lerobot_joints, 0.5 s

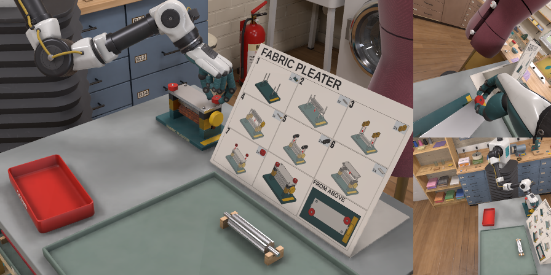R joints 21 26 95 12 -81 22, 530 -415 116, 0 0 -100, 93 -37 0, 17, tips 16 32 124, 24 63 126, 5 63 125, -10 40 61, -21 40 56. Torso joints 427. Base. Camera 430 -1702 786, 5 85 -52, 100 -6 0
{"j1.pos": 21.2, "j2.pos": 25.8, "j3.pos": 95.1, "j4.pos": 12.0, "j5.pos": -81.4, "j6.pos": 22.0, "grip.pos": 17, "thumb_x.pos": 15.7, "thumb_y.pos": 31.6, "thumb_z.pos": 123.8, "index_x.pos": 23.6, "index_y.pos": 63.4, "index_z.pos": 125.7, "middle_x.pos": 5.3, "middle_y.pos": 63.2, "middle_z.pos": 125.1, "ring_x.pos": -9.6, "ring_y.pos": 40.1, "ring_z.pos": 61.2, "little_x.pos": -20.7, "little_y.pos": 39.5, "little_z.pos": 55.7, "t1.pos": 426.9, "forward.pos": 0.0, "left.pos": 0.0, "turn_left.pos": 0.0}

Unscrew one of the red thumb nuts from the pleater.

{"j1.pos": 20.6, "j2.pos": 35.0, "j3.pos": 93.9, "j4.pos": 38.5, "j5.pos": -76.3, "j6.pos": -4.3, "grip.pos": 2, "thumb_x.pos": 16.0, "thumb_y.pos": 36.7, "thumb_z.pos": 121.8, "index_x.pos": 23.6, "index_y.pos": 60.5, "index_z.pos": 124.8, "middle_x.pos": 5.3, "middle_y.pos": 59.9, "middle_z.pos": 124.0, "ring_x.pos": -9.6, "ring_y.pos": 40.1, "ring_z.pos": 58.2, "little_x.pos": -21.1, "little_y.pos": 40.6, "little_z.pos": 53.8, "t1.pos": 426.8, "forward.pos": 0.1, "left.pos": 0.1, "turn_left.pos": 0.0}
